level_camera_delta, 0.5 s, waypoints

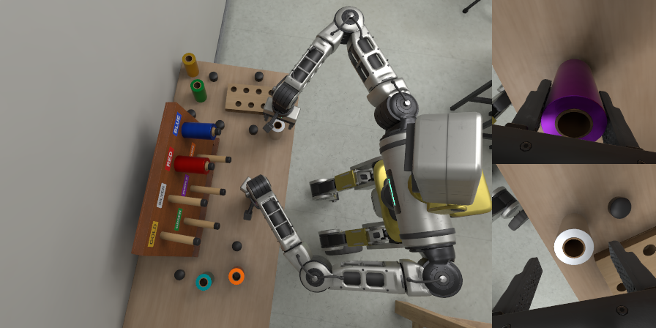R 111 1091 414, 0 100 0, -93 0 36, 78. L 35 1167 159, 0 100 0, -81 0 59, 52. Base. Camera 1228, 0 97 23, 100 0 0

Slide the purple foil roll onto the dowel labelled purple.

R500500500 L495450499503500522494
